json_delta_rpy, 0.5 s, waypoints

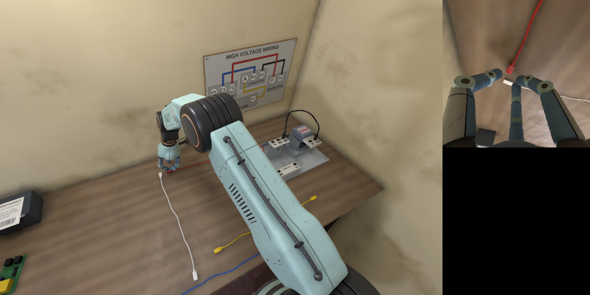R 636 42 52, 7 16 -99, -93 36 -1, 19, tips 0 -36 146, 7 4 146, -8 5 147. Base. Head -33 45. Camera 39 165 742, 59 -39 -71, -55 -83 0

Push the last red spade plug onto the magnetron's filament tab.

{"arm": {"position": {"x": 0.8, "y": -0.5, "z": -34.1}, "rotation": {"roll": 0.0, "pitch": 0.0, "yaw": -0.5}, "grip": 0.13, "index": {"index_x": -0.2, "index_y": 0.2, "index_z": 0.0}, "middle": {"middle_x": 1.0, "middle_y": -0.4, "middle_z": -0.2}}, "base": {"forward": 0.0, "left": -0.1, "turn_left": 0.0}, "head": {"pan": 0.1, "tilt": 0.0}}
